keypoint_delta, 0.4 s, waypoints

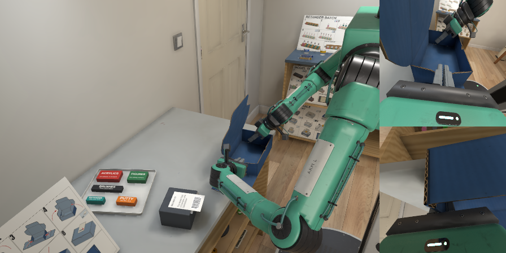R 240 799 1183, -54 78 31, -47 3 -88, 11. L 156 769 974, 48 34 81, 86 2 -51, 4. Base. Camera 1649, -4 52 86, 100 7 0

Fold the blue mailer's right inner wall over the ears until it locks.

R502499501492497495496496503 L501502500504501497496502501 B500500500
